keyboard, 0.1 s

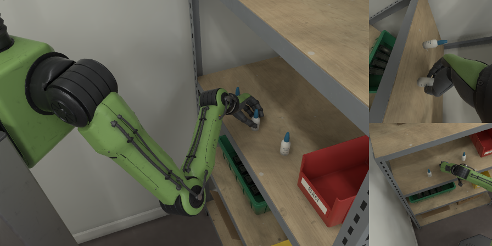R 170 724 782, 63 76 -13, 21 -1 98, 23, tips 15 27 124, 21 65 125, 4 65 125, -13 60 122. Camera 1792, -6 67 74, 100 9 0

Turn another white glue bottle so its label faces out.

> i2 e6 j4 x15 index 0 -1 0
